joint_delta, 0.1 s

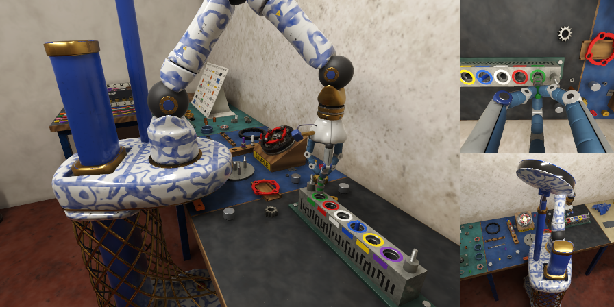R joints -11 30 -34 111 23 46 -115, 466 -123 162, -1 0 -100, 19 98 0, 5, tips 0 -9 146, 10 5 146, -9 5 146. Torso joints 578. Base. Camera 219 -753 509, 1 91 -41, 100 -2 -4

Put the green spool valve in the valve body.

R501502503505501491496495t500509495i487495493m514492491
